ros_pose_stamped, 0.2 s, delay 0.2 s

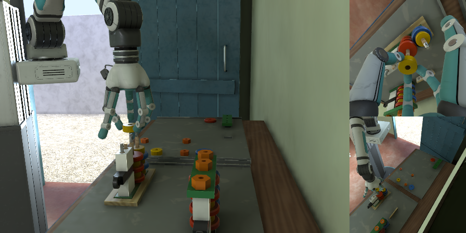R 295 -565 170, 0 0 -100, 90 -44 0, 33, tips 0 -24 146, 89 -29 145, 14 20 146, -14 20 146, -95 -31 143. Base. Camera 213 -1340 358, 24 95 -22, 97 -25 -3
pose: {position: {x: 0.2949, y: -0.5654, z: 0.1701}, orientation: {x: 0.847, y: 0.531, z: -0.001, w: 0.001}}
gripper: {position: 0.0334}
thumb: {thumb_x: 0.0000, thumb_y: -0.0245, thumb_z: 0.1464}
index: {index_x: 0.0894, index_y: -0.0291, index_z: 0.1448}
middle: {middle_x: 0.0142, middle_y: 0.0205, middle_z: 0.1463}
ring: {ring_x: -0.0143, ring_y: 0.0201, ring_z: 0.1463}
little: {little_x: -0.0949, little_y: -0.0306, little_z: 0.1433}
base: {forward: 0.0000, left: 0.0000, turn_left: 0.000}

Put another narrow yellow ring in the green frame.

pose: {position: {x: 0.2948, y: -0.5663, z: 0.1386}, orientation: {x: 0.847, y: 0.531, z: -0.001, w: 0.001}}
gripper: {position: 0.0187}
thumb: {thumb_x: 0.0000, thumb_y: -0.0164, thumb_z: 0.1430}
index: {index_x: 0.0895, index_y: -0.0291, index_z: 0.1447}
middle: {middle_x: 0.0096, middle_y: 0.0151, middle_z: 0.1433}
ring: {ring_x: -0.0099, ring_y: 0.0137, ring_z: 0.1433}
little: {little_x: -0.0998, little_y: -0.0321, little_z: 0.1398}
base: {forward: -0.0001, left: 0.0002, turn_left: 0.000}
